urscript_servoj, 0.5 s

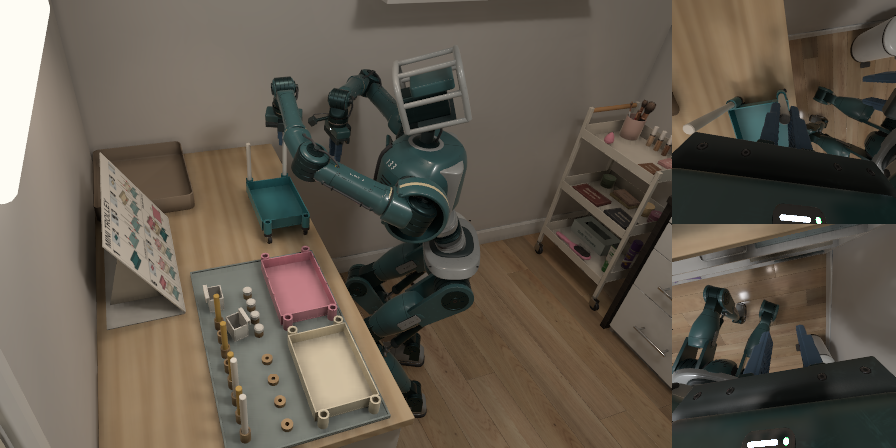R joints 106 58 -82 134 -69 99 49, 302 -197 129, 1 0 -100, 48 -88 0, 34. L joints 109 -4 -82 63 -72 92 -16, 463 -123 207, 2 -23 -97, -100 -8 0, 13. Torso joints 251. Base. Camera 200 1363 1049, 4 -79 -61, -99 -10 7
servoj([1.8576, 1.0151, -1.4270, 2.3377, -1.1986, 1.7333, 0.8601]) # right
rq_move(176) # right
servoj([1.9066, -0.0668, -1.4331, 1.0913, -1.2554, 1.5972, -0.2736]) # left
rq_move(225) # left
set_torso([0.251])
set_base([0.000, 0.000, 0.0000])

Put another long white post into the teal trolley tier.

servoj([1.8919, -0.0608, -1.4430, 1.1128, -1.2616, 1.5877, -0.2641]) # left
rq_move(255) # left
set_base([0.000, 0.000, -0.0001])
